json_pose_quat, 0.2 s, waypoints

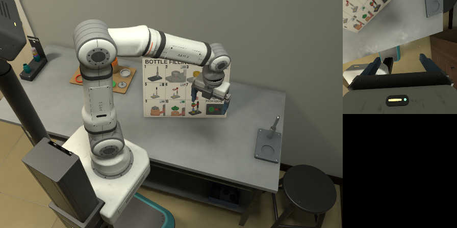R 341 -261 391, 0 0 -100, 1 -100 0, 110. Base. Camera -354 -502 1246, 54 31 -78, 50 -86 1
{"arm": {"position": [0.341, -0.261, 0.391], "rotation": [0.002, -1.000, -0.004, -0.001], "gripper": 0.110}, "base": [0.000, 0.000, 0.000]}

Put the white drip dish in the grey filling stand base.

{"arm": {"position": [0.344, -0.257, 0.391], "rotation": [0.000, -1.000, 0.000, 0.000]}, "base": [0.029, 0.003, 0.178]}
